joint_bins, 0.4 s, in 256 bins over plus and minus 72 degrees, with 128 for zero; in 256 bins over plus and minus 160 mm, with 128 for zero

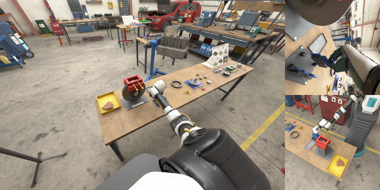R joints 20 32 71 -2 -53 -5, 520 -590 138, -4 -57 -82, 99 -11 3, 0, tips 15 39 124, 23 55 125, 6 54 125, -9 40 57, -21 40 52. Torso joints 403. Base. Head -35 44. Camera 64 -53 748, 57 -41 -71, -58 -81 0

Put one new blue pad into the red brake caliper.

135 131 147 135 105 116 1 128 128 128 128 128 128 128 128 128 127 130 127 128 129 128 128 128 128 128 128 128
